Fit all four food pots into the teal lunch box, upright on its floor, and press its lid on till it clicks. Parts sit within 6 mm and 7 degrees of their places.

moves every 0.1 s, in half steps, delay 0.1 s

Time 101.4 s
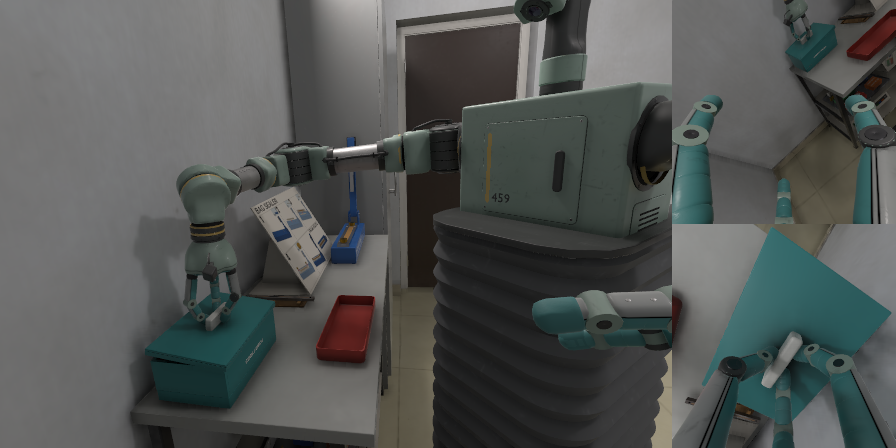C514 R437580399496600499402496517020t500484649i517509648m483509647e474515462 L541544299417543535543510590142t500582647i571459647m429459647e647560284

R498500503495502489500
R498500503493502488500
R498500503493502488500
R498502503495500489500
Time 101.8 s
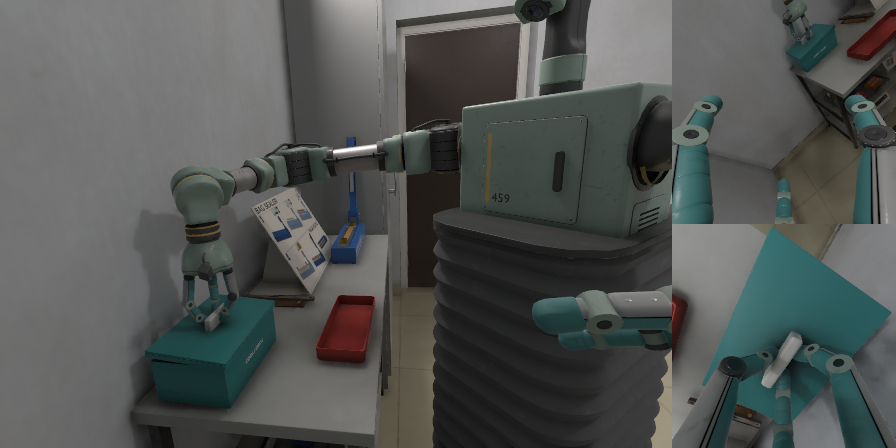C514 R437580400502600496402502518020t500484649i517509648m483509647e474516461 L541544299417543535543510590142t500582647i571459647m429459647e647560284

R498504503498500492500
R501506503
R502506501499500497500
R503508502
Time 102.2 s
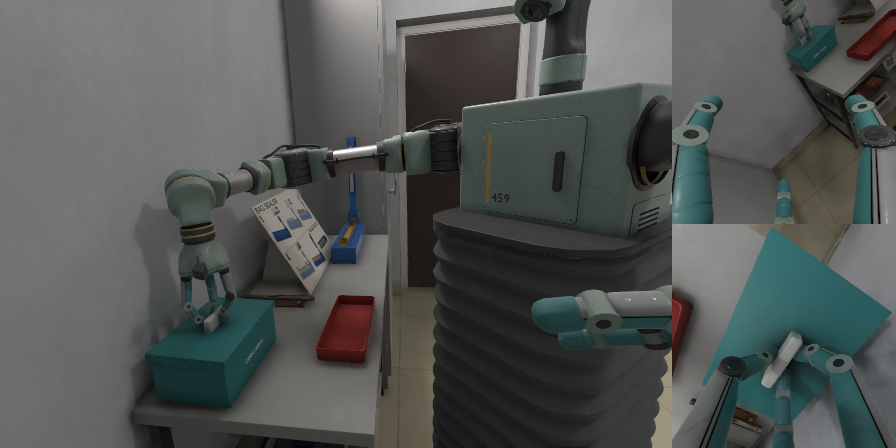C514 R436581400506600495402507518020t500484649i517509648m483509647e474517460 L541544299417543535543510590142t500582647i571459647m429459647e647560284

R502508501
R502508501
R502508501
R502508501
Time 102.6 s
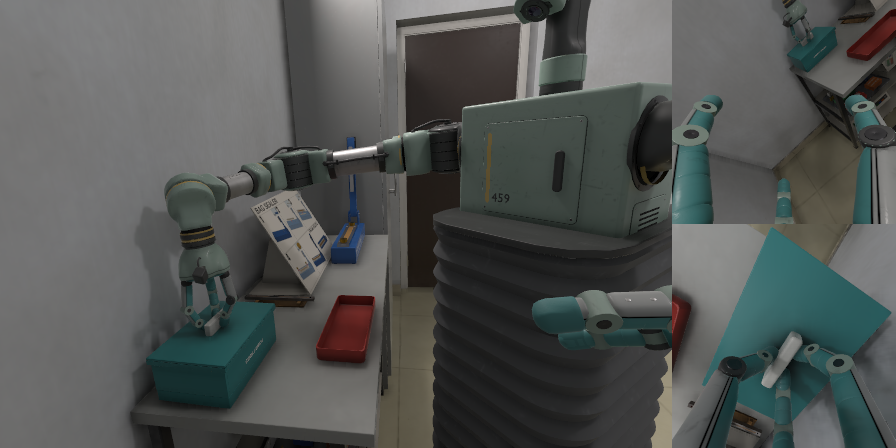C514 R436583400507600495402508518020t500484649i517509648m483509647e474518460 L541544299417543535543510590142t500582647i571459647m429459647e647560284

R503508502
R503512502
R503514502
R503518502
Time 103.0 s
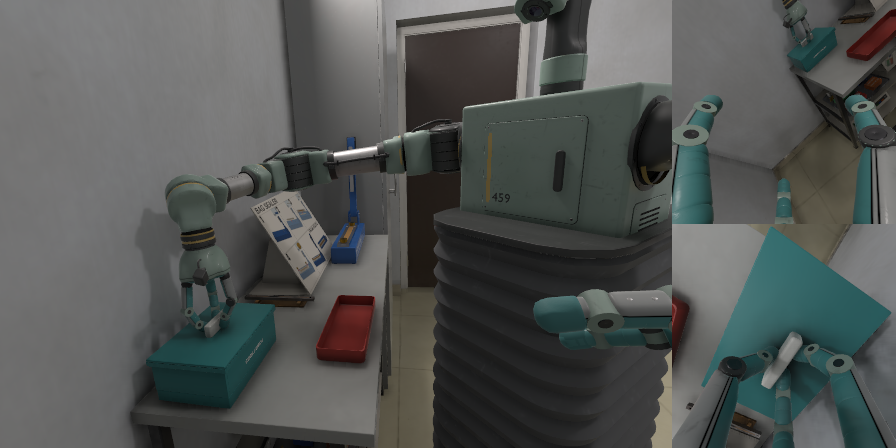C514 R436584400506600494402507518020t500485649i516509647m483509647e474518460 L541544299417543535543510590142t500582647i571459647m429459647e647560284

R503520502
R502522504
R502522504
hold
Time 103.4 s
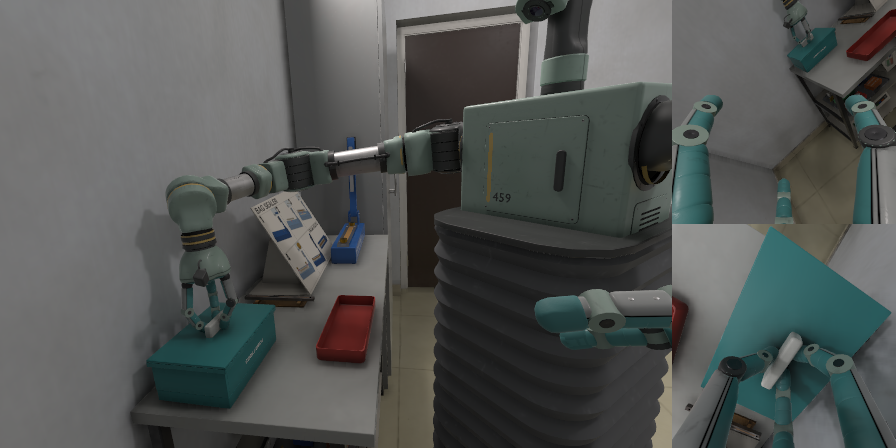C514 R436584400506600494402507518019t500485649i516509647m483508647e474519460 L541544299417542535543511590142t500582647i571459647m429459647e647560284

hold
R503518502
R503514502
R503510502
R503508502
R503504502
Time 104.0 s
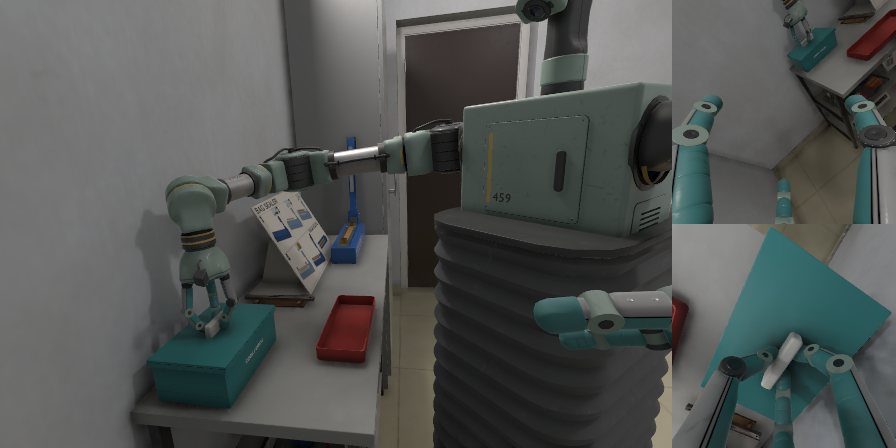C514 R436584400507600494402508518019t500485649i516509647m483509647e474519460 L541544299417543535543510590142t500582647i571459647m429459647e647560284

R503500502
R503498502
R503494502
R503492502
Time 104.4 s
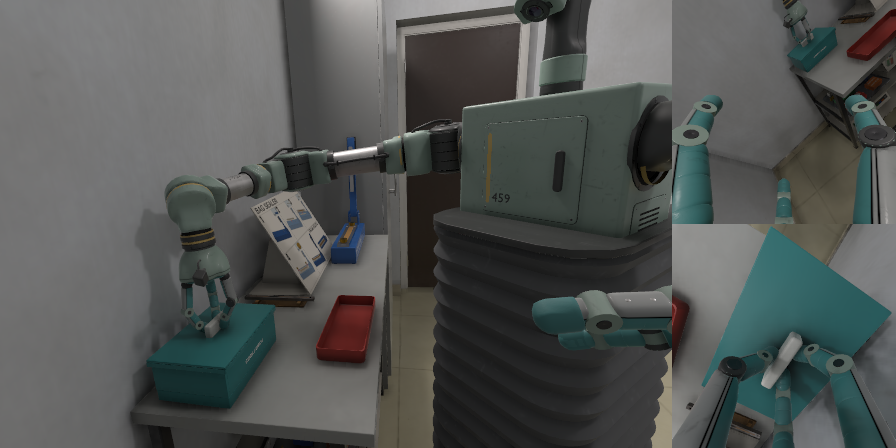C514 R436584400507600495402508518020t500485649i516509647m483509647e474518460 L541544299417543535543510590142t500582647i571459647m429459647e647560284

hold
hold
R502494501t500505498i500500499m501501500
Rt500502499i500500499m500501500
Rt500499500i501500500m499500500
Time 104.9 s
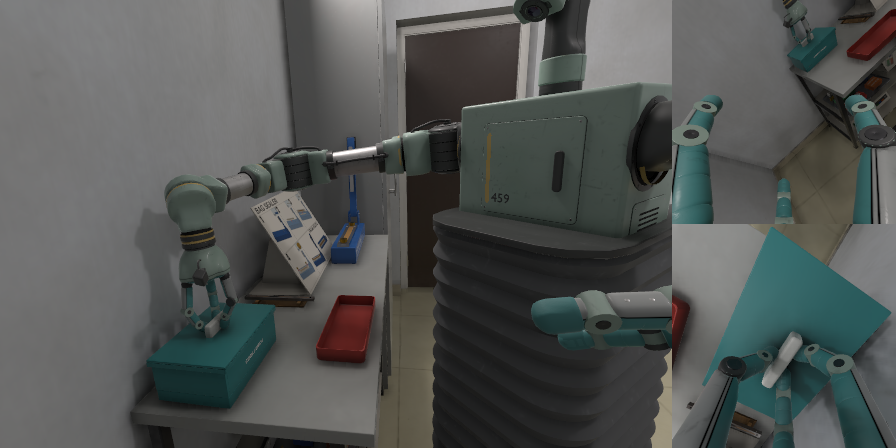C514 R436583400507600495402508518021t500484650i517511647m483510648e474518460 L541544299417543535543510590142t500582647i571459647m429459647e647560284

Rt500498500i502500500m498499500
Rt500497499i503500500m496500499
Rt500496499i504501500m496501499
R503498502t500488498i509505500m489506500
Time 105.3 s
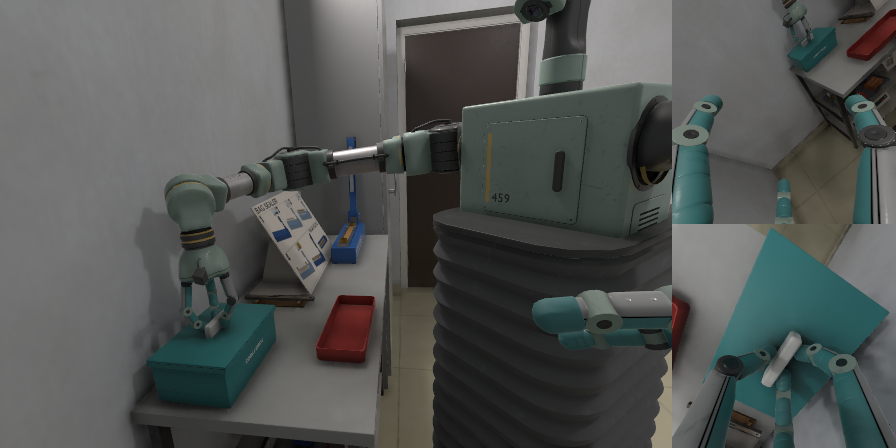C514 R436583400507600495402508518027t500480649i519511647m480510647e474518460 L541544299417543535543510590142t500582647i571459647m429459647e647560284

Rt500484498i514508499m486509500
Rt500488498i510506499m490506500
Ri504503500m497502500
Rm501500500
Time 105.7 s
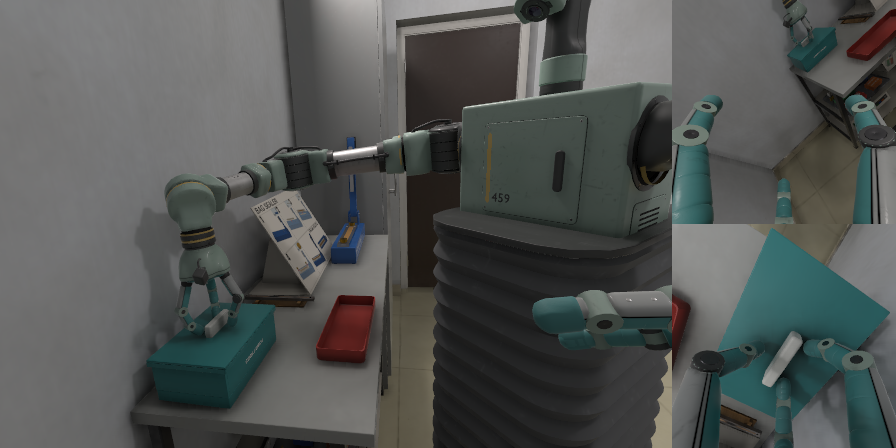C514 R436583400507600495402508518054t500465647i530518647m469517647e474518460 L541544299417543535543510590142t500582647i571459647m429459647e647560284

hold
R502496501t500501500i499499500
R503484502501500506500
R503470502502500511500
R504460501503500521500
R506456499504500529500
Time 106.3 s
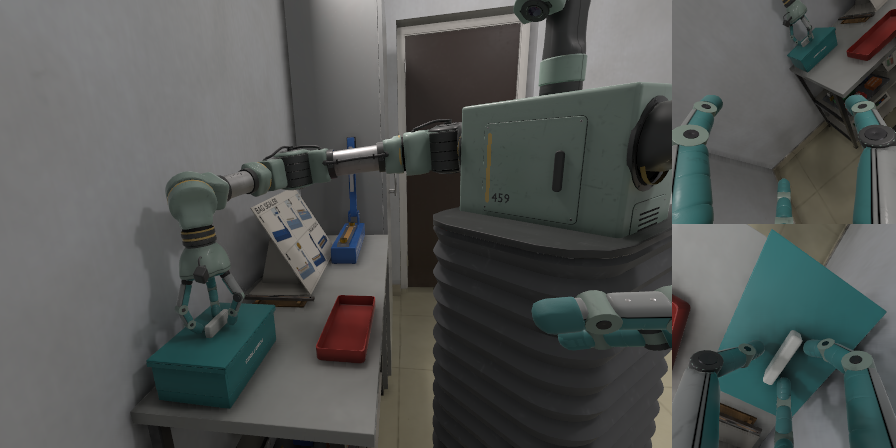C514 R436581400503600495402504518052t500466647i529517647m470517647e474516462 L541544299417543535543510590142t500582647i571459647m429459647e647560284

R506454499504498537500
R504446501502496540500
R506436502496492541500
R505424503492488540500
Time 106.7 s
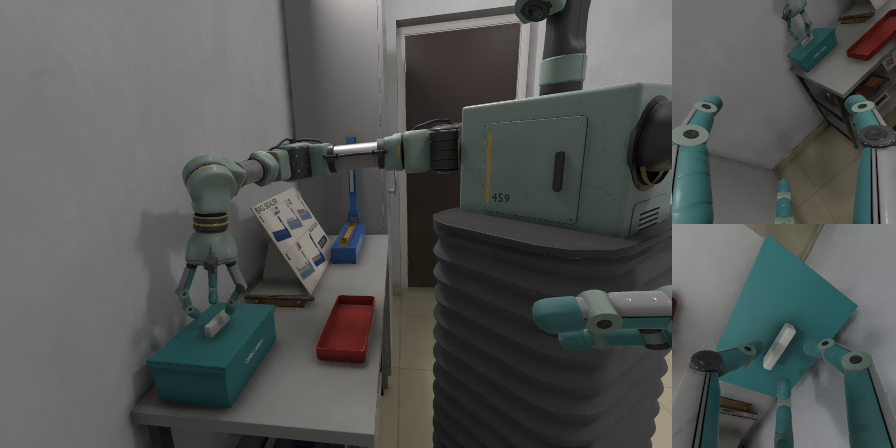C514 R436573399482598497403483517052t500466647i529517647m470517647e474511467 L541544299417543535543510590142t500582647i571459647m429459647e647560284

R506422506488486540500
R504428505486486539500
R506442506483488539500
R505456503483492539500
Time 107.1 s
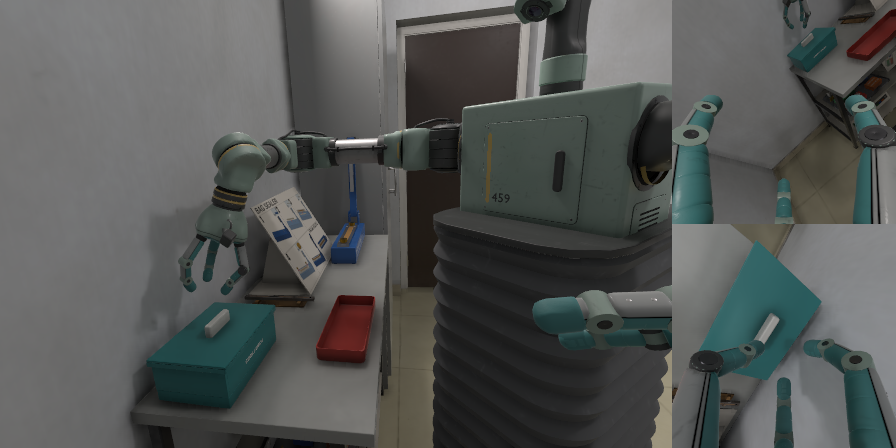C514 R436561400461591488408462511052t500466647i529517647m470517647e477508476 L541544299417543535543510590142t500582647i571459647m429459647e647560284

R505466503483494539500
R506472502485496536500
R505478503488498528500
R506484502491498520500
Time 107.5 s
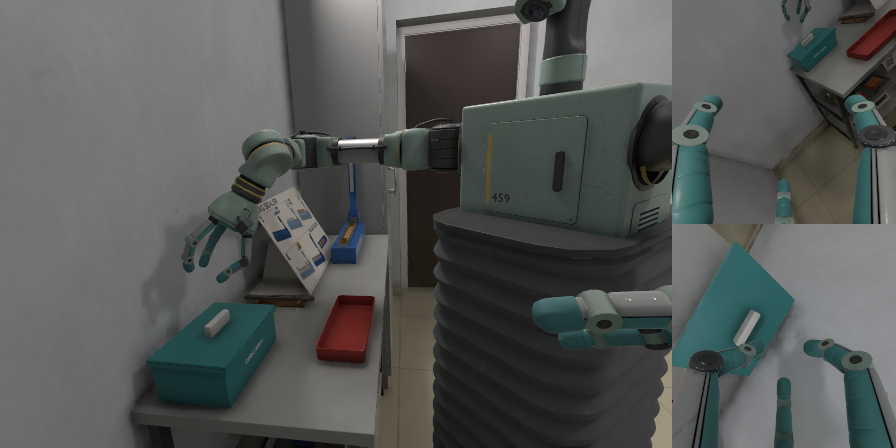C514 R436555400442579479418444512052t500466647i529517647m470517647e479509483 L541544299417543535543510590142t500582647i571459647m429459647e647560284

R503490502
hold
R502496501499500502500
hold
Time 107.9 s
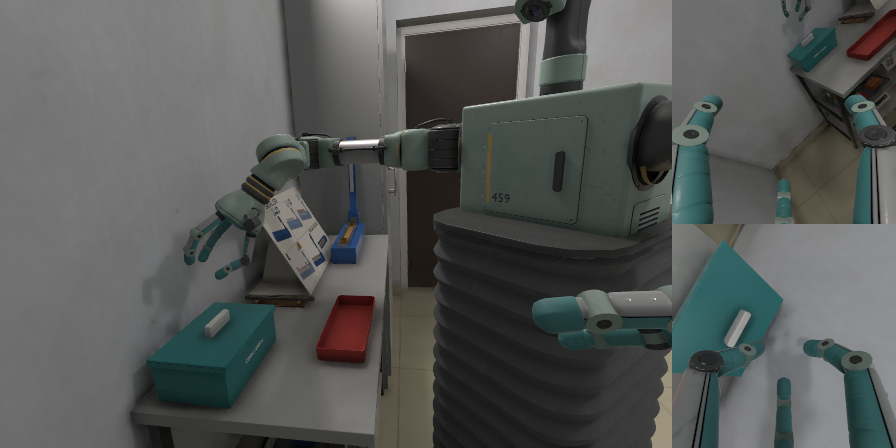C514 R436553400438574476422439514052t500466647i529517647m470517647e480509484 L541544299417543535543510590142t500582647i571459647m429459647e647560284

hold
hold
hold
R501498503
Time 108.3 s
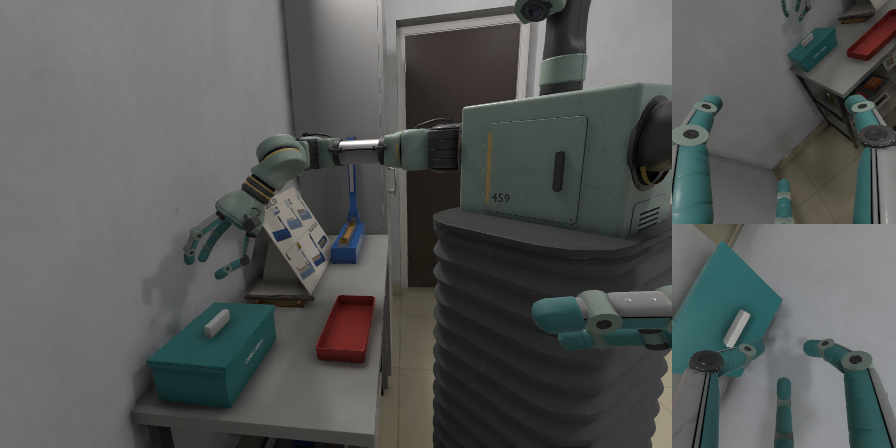C514 R436553400437574476422439514052t500466647i529517647m470517647e480510484 L541544299417543535543510590142t500582647i571459647m429459647e647560284

hold
hold
R501498503
